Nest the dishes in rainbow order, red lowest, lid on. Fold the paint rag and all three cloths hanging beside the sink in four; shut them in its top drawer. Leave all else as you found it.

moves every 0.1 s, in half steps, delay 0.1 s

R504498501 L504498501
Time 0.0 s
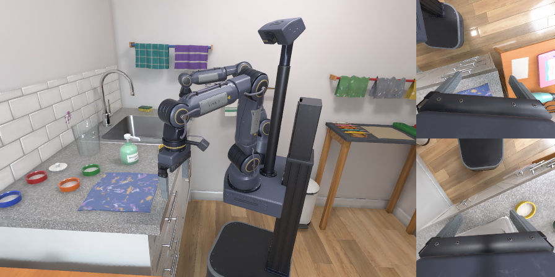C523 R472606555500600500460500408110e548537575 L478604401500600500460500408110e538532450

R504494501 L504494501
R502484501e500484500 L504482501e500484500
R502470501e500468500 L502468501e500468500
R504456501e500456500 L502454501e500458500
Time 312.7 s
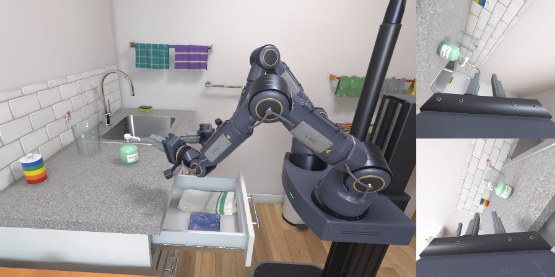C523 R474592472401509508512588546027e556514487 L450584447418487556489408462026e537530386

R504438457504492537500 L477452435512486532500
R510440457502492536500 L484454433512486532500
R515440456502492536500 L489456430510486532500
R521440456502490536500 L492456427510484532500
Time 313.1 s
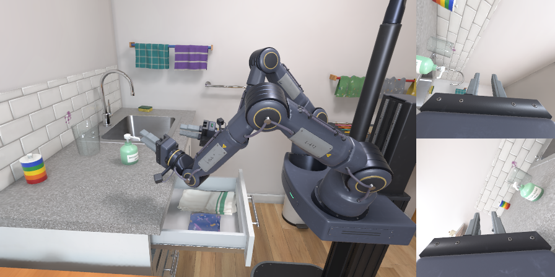C523 R475579462402482502486586549027e554516481 L445574433419463546516412455026e535534382

R525442457500490535500e491512479 L495460430508484529500
R525452463499492531500 L499466437507486527500
R523460469499494527500 L502474449506488523500
R519470478499496518500 L502480463504492516500
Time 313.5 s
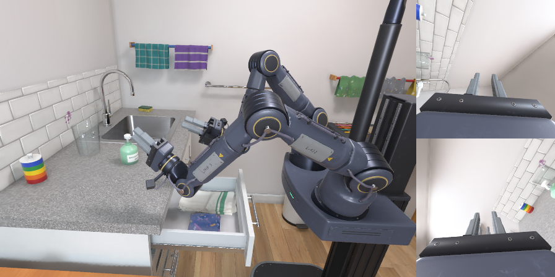C523 R480568454409460496463580547027e553518476 L444567419425444535538420454026e533538378

R512482487501498513500 L502486478504494509500
R508490494500498506500 L503490490
L502496499
hold
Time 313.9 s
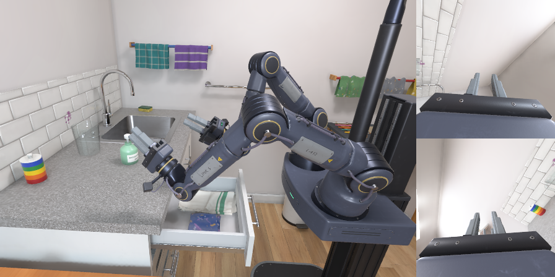C523 R482565451412453494456577546027e553519473 L444564414427439531544423454026e533539377

hold
hold
L502500501499500502500
L503500503
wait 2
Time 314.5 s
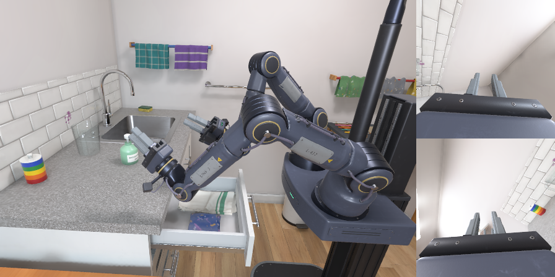C523 R482565451412453494456577546027e553519473 L444565414427439531545423454026e532540377

hold
hold
B502497497
B507492491
B512485485
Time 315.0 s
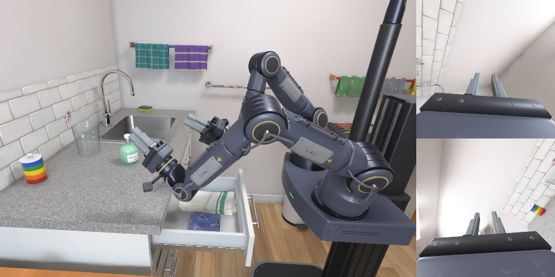C523 R482565451412453494456577546027e553519474 L444565415427439531545423454026e532540378

B517479478
B522473472
B526469466
L502496501 B530463461
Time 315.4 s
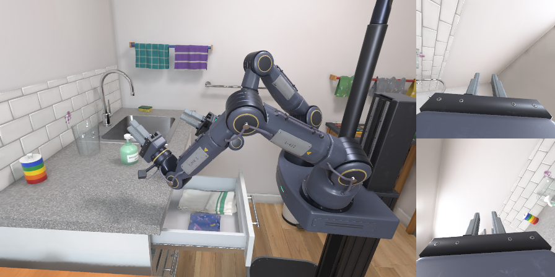C523 R476565469412453500459577549027e549519487 L436565436429439536542423451026e522540392

B533459456
B537454452
B540450448
B542447445
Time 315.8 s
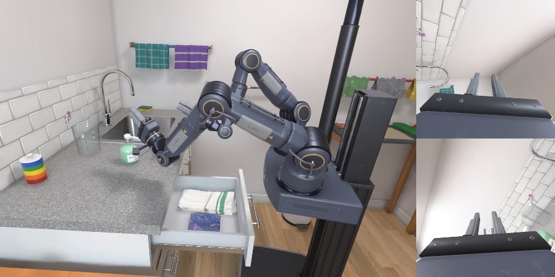C523 R470565500412453510465577553027e543519515 L426565471434439543536423447026e504540424

B542446443
B543444441
B545442439
B544443440
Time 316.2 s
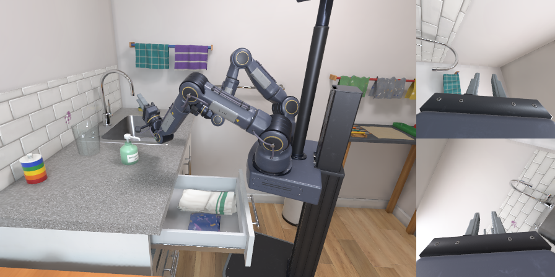C523 R466564556416453526475577559027e541519552 L418564535443439555525424441026e488540469

B545442440
B544443441
B542446444
B540449447
